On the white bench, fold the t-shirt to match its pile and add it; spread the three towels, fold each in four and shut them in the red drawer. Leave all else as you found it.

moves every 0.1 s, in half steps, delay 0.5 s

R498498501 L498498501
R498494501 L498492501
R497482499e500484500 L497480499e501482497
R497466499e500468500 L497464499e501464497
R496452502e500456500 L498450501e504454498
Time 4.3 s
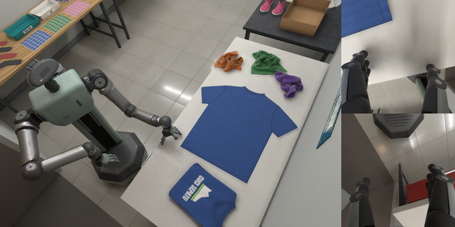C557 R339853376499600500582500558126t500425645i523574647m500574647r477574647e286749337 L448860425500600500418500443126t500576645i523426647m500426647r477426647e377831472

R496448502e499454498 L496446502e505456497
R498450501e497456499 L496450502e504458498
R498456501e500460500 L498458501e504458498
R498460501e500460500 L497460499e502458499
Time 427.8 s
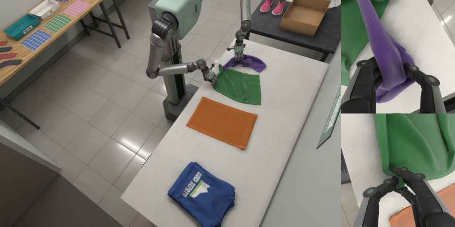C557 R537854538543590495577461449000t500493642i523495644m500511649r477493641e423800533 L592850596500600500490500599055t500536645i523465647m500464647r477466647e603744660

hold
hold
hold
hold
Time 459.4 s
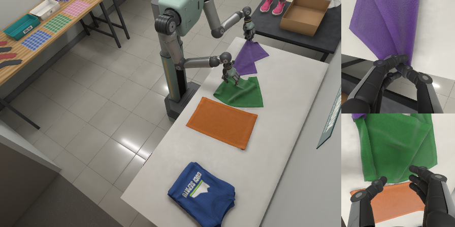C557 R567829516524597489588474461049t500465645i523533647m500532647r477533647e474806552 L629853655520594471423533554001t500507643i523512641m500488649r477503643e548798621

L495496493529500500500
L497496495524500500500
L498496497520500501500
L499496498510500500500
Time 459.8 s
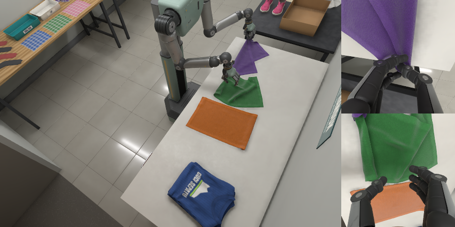C557 R566829516524597489588474461049t500465645i523533647m500532647r477533647e474806552 L629851655519598498422516561001t500507643i523512641m500488649r477503643e533806639

hold
L497498499
hold
hold
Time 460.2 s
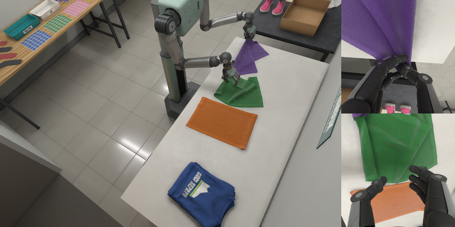C557 R567829516524597489588474461049t500465645i523533647m500532647r477533647e474806552 L629851655519597514422506562001t500507643i523512641m500488649r477503643e532806660

hold
L496498498 B500501500
L495498496 B500502500
L495498493 B499503500
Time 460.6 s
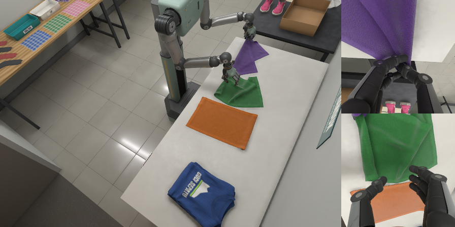C557 R567829516524597489588474461049t500465645i523533647m500532647r477533647e474806552 L629851655519597515422505562001t500507643i523512641m500488649r477503643e532806661

L494498492 B499504500
L493498490 B499506500
L492498488 B499507501
L492498488 B499507501
L490498485 B499508500
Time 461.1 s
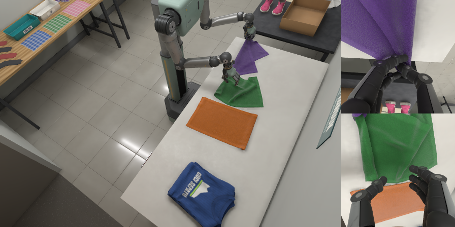C557 R567829517524597489588474461049t500465645i523533647m500532647r477533647e475806552 L629851654519597515422505562001t500507643i523512641m500488649r477503643e532806661

L489498481502502499500 B499510500
L488498479 B499511501
L489498481500500500500 B498511501
L488498479 B498512500
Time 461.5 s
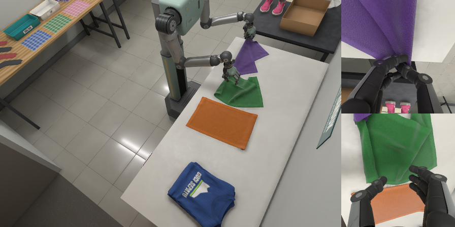C557 R568829519524597489588474461049t500465645i523533647m500532647r477533647e476806555 L628851655519597515422505562001t500507643i523512641m500488649r477503643e532806664

L485498474 B498513500
L485498474 B498514501
L486498473e503500493 B498514501
L485498471 B498515501
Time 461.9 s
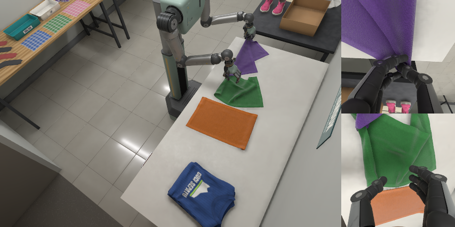C557 R570829523524597489588474461049t500465645i523533647m500532647r477533647e478806559 L629851655519597516422505563001t500507643i523512641m500488649r477503643e533806669

L485498471 B498515501
L485498471 B498516501
L483498471 B498516501
L483500468 B497517501
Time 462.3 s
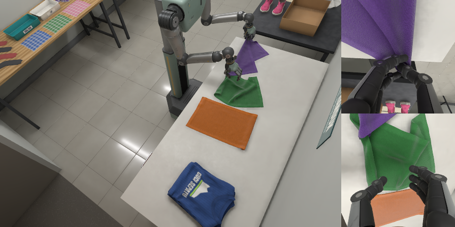C557 R573829529524597490588474461049t500465645i523533647m500532647r477533647e481806564 L629850655519597516422505562001t500507643i523512641m500488649r477503643e535806674

L484500470 B497516500
L483498468500502500500 B497517500
L482498469 B498517501
L482498466 B498517501
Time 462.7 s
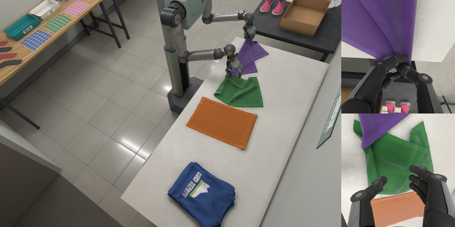C557 R577829536524597490589474462049t500465645i523533647m500532647r477533647e484805571 L629850655519597516422505562001t500507643i523512641m500488649r477503643e538806681

L483498468 B498517501
L485498467 B497517501
L484498470 B497517501
L483498471 B498516501
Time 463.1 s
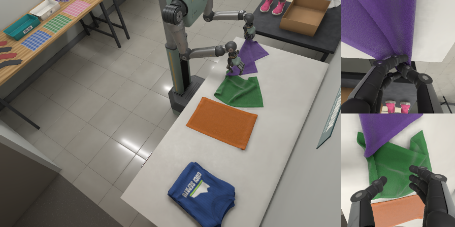C557 R580829542524597490589474462049t500465645i523533647m500532647r477533647e487805577 L628851655519597516422505563001t500507643i523512641m500488649r477503643e541806688

L483498471 B498516501
L487498473 B498515501
L486498471 B498515500
L485498474 B498514500
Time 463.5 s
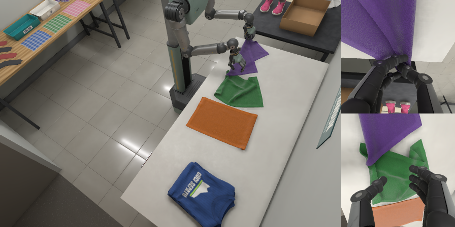C557 R583829549524597490589474462049t500465645i523533647m500532647r477533647e491805584 L629851655519597516422505562001t500507643i523512641m500488649r477503643e545806695

L485498474 B498513501
L487498477 B498513501
L487498477 B498512501
L488498479 B498511500
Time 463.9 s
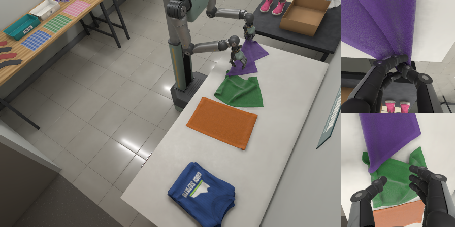C557 R587829556524597490589474462049t500465645i523533647m500532647r477533647e494805590 L629851655519597516422505562001t500507643i523512641m500488649r477503643e549806700

L488498482 B499510500
L489498483 B499510500
L492500484 B499509501
L494498487 B499507501
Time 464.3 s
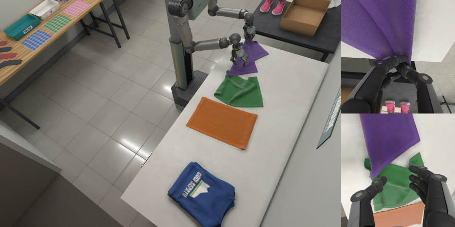C557 R589829561524597490589474462049t500465645i523533647m500532647r477533647e496805595 L629850655519597516422505562001t500507643i523512641m500488649r477503643e553806704

L492498488498502501500 B499506500
L493498490 B499505500
L493498493 B499504500
L494498494 B499503500
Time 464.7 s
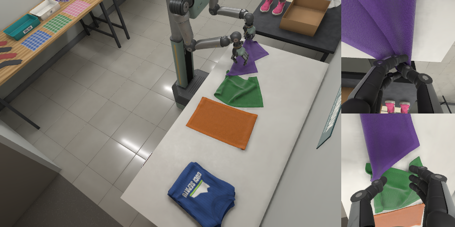C557 R591829564524597490589474462049t500465645i523533647m500532647r477533647e498805599 L629851655519597516422505562001t500507643i523512641m500488649r477503643e555806707

hold
L499498498
hold
L497498499502500499500
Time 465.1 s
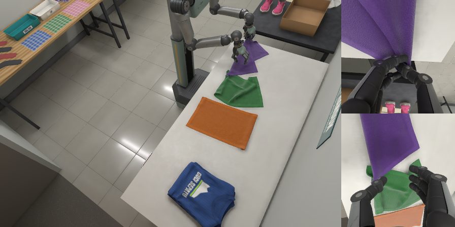C557 R592829567524597490589474462049t500465645i523533647m500532647r477533647e499805601 L629851655519597515422505563001t500507643i523512641m500488649r477503643e556806709

hold
L498498501
hold
hold
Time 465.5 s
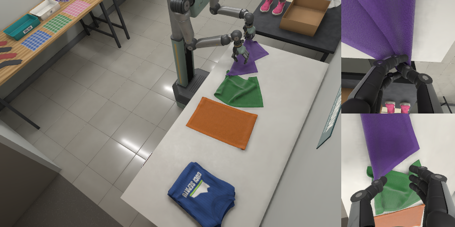C557 R592829567524597490589474462049t500465645i523533647m500532647r477533647e499805601 L629851655519597515422505563001t500507643i523512641m500488649r477503643e556806709

R510506501499498498500
R523512502496496498500
R533516502494494494500
R539518501494494494500
R543522503494494494500
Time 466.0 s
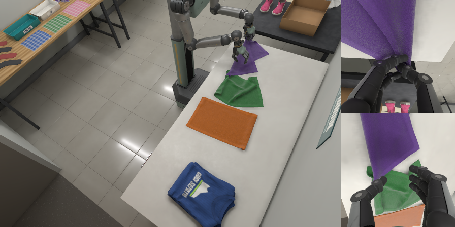C557 R592829567524597490589474462049t500465645i523533647m500532647r477533647e499805601 L629851655519597516422505563001t500507643i523512641m500488649r477503643e557806709

R548524504494492492500
R550526503493492490500
R551526505492492491500
R548526504493492493500
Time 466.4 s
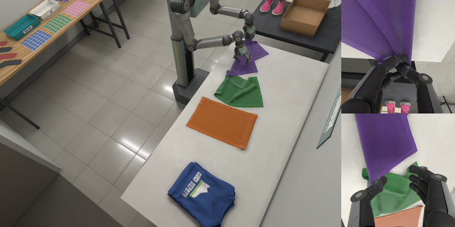C557 R599833567527596487590470467049t500465645i523533647m500532647r477533647e501805597 L629851655519597516422505563001t500507643i523512641m500488649r477503643e557806709

R548524504493492493500
R545522504493494493500
R542520501494494492500
R535516503496494493500
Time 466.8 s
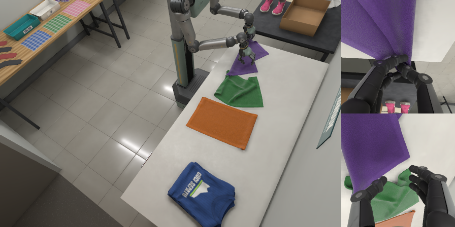C557 R610839568533593484590464474049t500465645i523533647m500533647r477533647e504803590 L629851655519597516422505563001t500507643i523512641m500488649r477503643e557806709

R527512504497494495500
R514506503
hold
hold
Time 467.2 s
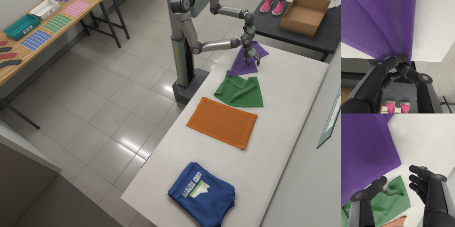C557 R620844568537591481589459479049t500465645i523533647m500532647r477533647e509801584 L629851655519597516422505563001t500507643i523512641m500488649r477503643e557806709

hold
hold
hold
hold
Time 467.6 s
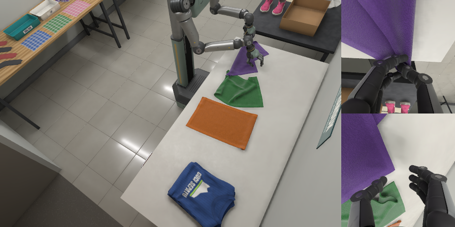C557 R625846569540589481588457483049t500465645i523533647m500533647r477533647e511800582 L629851655519597516422505563001t500507643i523512641m500488649r477503643e557806709

R500498500
hold
R498498501
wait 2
R497498499 L497498499
R494498494 L495498496 B500503500
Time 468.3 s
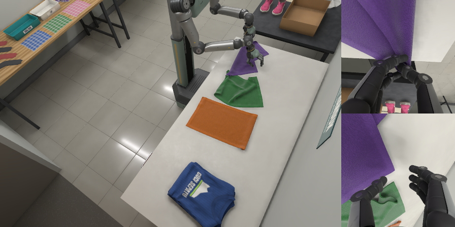C557 R625846569540589481588456483049t500465645i523533647m500532647r477533647e511800582 L629851655519597516422505563001t500507643i523512641m500488649r477503643e557806709

R491498489 L492498491 B500506500
R490498488 L490498488 B500509500
R488498486 L487500484 B500511500
R484500479 L483500482 B500513500
R483500478 L482498481 B500514500
R483498478 L483498478 B500514500
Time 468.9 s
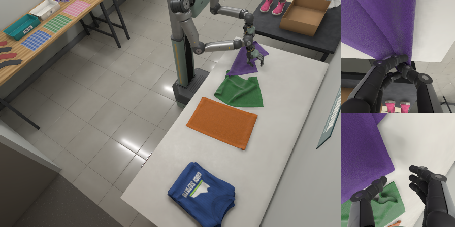C557 R625846568541589481588456483049t500465645i523533647m500532647r477533647e511800583 L628850654519597516422505563001t500507643i523512641m500488649r477503643e558806710

R483498478 L482498476 B501514500
R484498479 L484498479 B501513500
R485498481 L485500481 B500512500
R487498484 L487500484 B500510500
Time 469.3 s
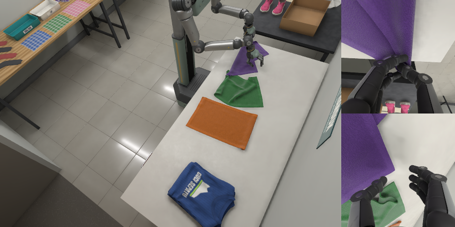C557 R625846569540589481588456483049t500465645i523533647m500533647r477533647e512801588 L628850655519597516422505563001t500507643i523512641m500488649r477503643e561806713

R488498489 L489498491 B500507500
R493498493 L493498493 B500504500
L495498496
hold
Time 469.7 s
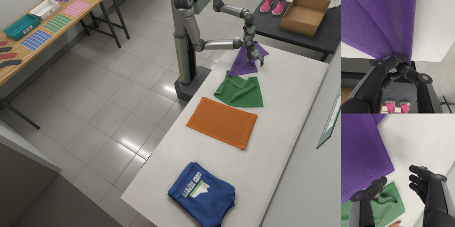C557 R625846569540589481588457483049t500465645i523533647m500532647r477533647e513801593 L629851655519597516422505563001t500507643i523512641m500488649r477503643e566806717

hold
hold
hold
R498498501502496506500
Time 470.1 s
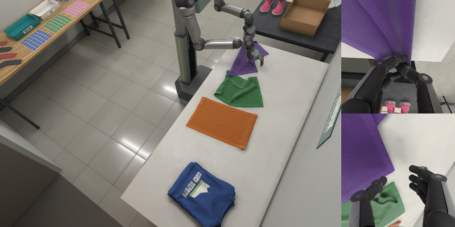C557 R625846569540589481588456483049t500465645i523533647m500532647r477533647e513802594 L629851655519597516422505563001t500507643i523512641m500488649r477503643e567806718

R497498499505492511500
R497500499507488517500
R497502502509486521500
R498504501511484524500
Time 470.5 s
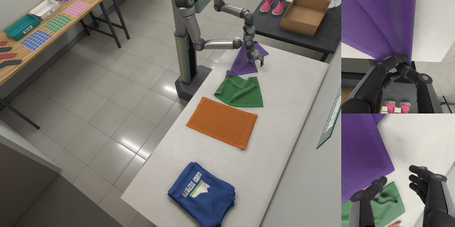C557 R625846568540589481588456483049t500465645i523533647m500532647r477533647e513802594 L629851655519597516422505563001t500507643i523512641m500488649r477503643e567806718

R498506501509484525500
R498508501509484525500
R498512501510484527500
R499524503508490526500
